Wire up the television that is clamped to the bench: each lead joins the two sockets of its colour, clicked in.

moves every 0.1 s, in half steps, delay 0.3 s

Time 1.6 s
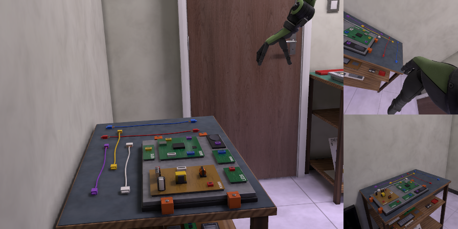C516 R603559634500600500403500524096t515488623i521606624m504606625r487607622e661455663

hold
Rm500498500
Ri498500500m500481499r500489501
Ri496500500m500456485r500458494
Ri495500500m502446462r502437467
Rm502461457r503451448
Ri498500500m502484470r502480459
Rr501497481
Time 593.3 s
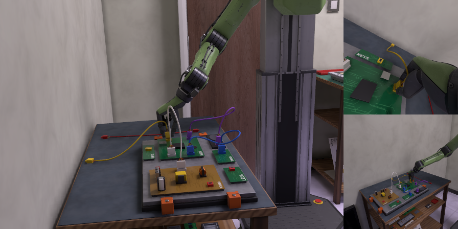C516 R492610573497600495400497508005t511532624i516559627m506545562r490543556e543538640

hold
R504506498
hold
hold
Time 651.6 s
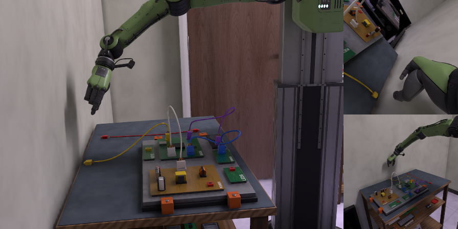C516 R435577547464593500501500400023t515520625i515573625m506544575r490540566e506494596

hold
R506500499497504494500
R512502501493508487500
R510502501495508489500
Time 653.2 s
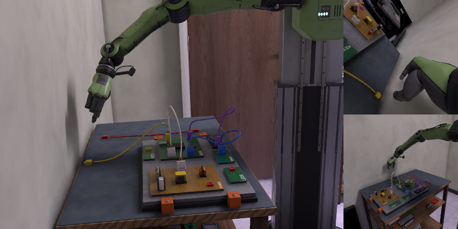C516 R435586547464593500500500400023t515520625i515573625m506544575r490540566e506504596

R498546498e500546500
R498548498e500546500
R498550500e500548500
R498548500e500548502
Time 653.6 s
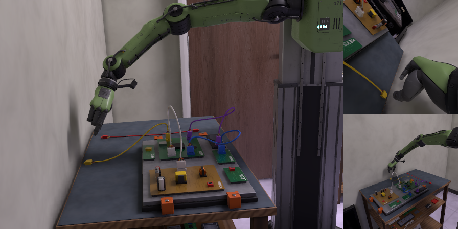C516 R435596547464593500500500400023t515520625i515573625m506544575r490540566e506514596

R498542500e500546498
R498532498e498538496
R498516498e500522496
R500504500
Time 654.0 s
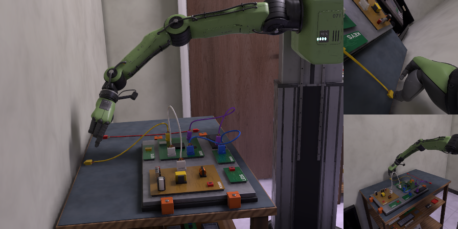C516 R435606547464593500500500400023t515520625i515573625m506544575r490540566e506524596

hold
hold
hold
R494512499499498512500
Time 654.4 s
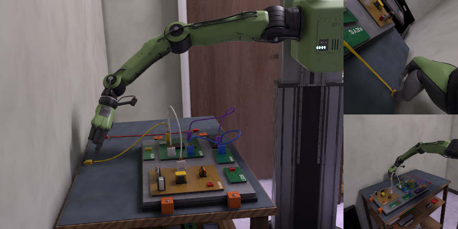C516 R435609546464593500500500400023t515520625i515573625m506544575r490540566e506527595

R488524501499496526500
R484536500502498538500
R482540500505502547500
R482540500505506547500
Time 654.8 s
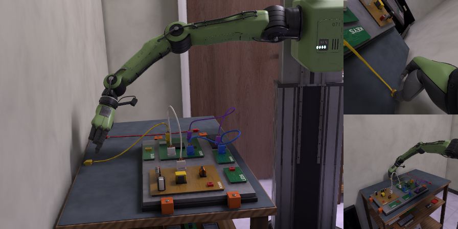C516 R434610546462592499501500400023t515520625i515573625m506544575r490540566e506527596

R484534500505506541500
R486526498503504529500
R490520499502502518500
R494514499501502510500
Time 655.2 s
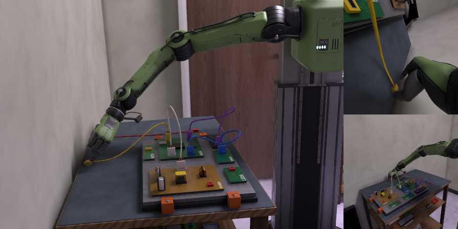C516 R430617547436577502500502400023t515520625i515573625m506544575r490540566e508536602

R498508500499500506500
hold
hold
R500500500
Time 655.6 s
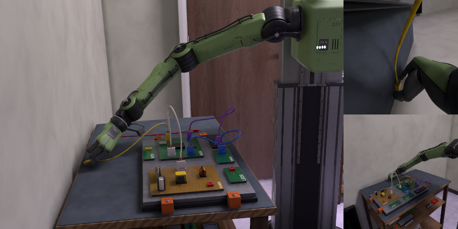C516 R427622547425566505497504400023t515520625i515573625m506544575r490540566e512547604

Ri500501500
hold
hold
R500498500
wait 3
R502498500500500500500t500506500i500496500
hold
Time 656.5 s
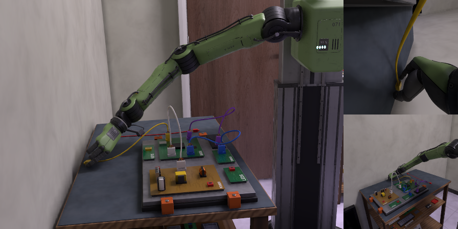C516 R427622547425566505497504400023t515520625i515574625m506544575r490540566e512548604

Rt500505500i500496500
Rt500505500i500496500
Rt500505500i500496500
Rt500505500i500495500
Rt500505500i500495500
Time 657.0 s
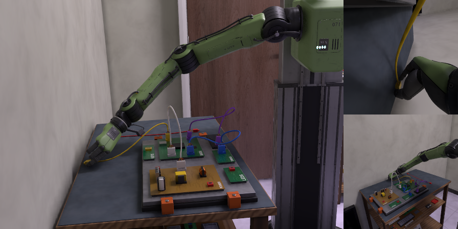C516 R427622547425566505497504400014t515527625i515569625m506544575r490540566e512547604

Rt500505500i500495500
Rt500505500i500495500
Rt500505498i500495498m500500499
Rt501512496i502488496m500500497r500501498
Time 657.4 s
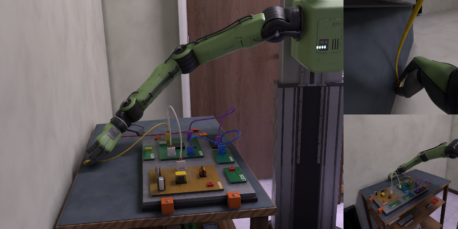C516 R427621547425566505497504400007t515532625i515564626m506544575r490540566e512547604

Rt502519492i503482493r500500497
Rt502520492i503482493m500500497r500500497
Ri504481493m500500497r500500497
Ri503481493m500500497r500500497
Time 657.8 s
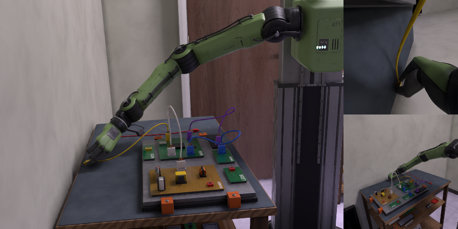C516 R427621547425566505497504400004t515534624i515563625m507544572r490540564e512547604

Rt502519493m500500497r500500497
Rm500500497r500501497
hold
Rm500500497r500501498
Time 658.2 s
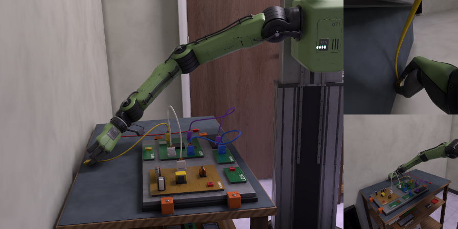C516 R427621547425566505497504400004t515534624i515562625m507544569r490540560e512547604

hold
Rm500500497r500501498
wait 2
R500496500
R500490500e500490500
R502478500m500501499r500501500e500478500
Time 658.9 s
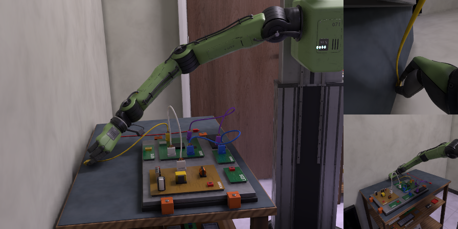C516 R427622547425566505497504400004t515534624i515562625m507544563r490542556e512547604

R502466500e500466500
R502456500e498456500
R502448500e496446500
R502442500e494438499
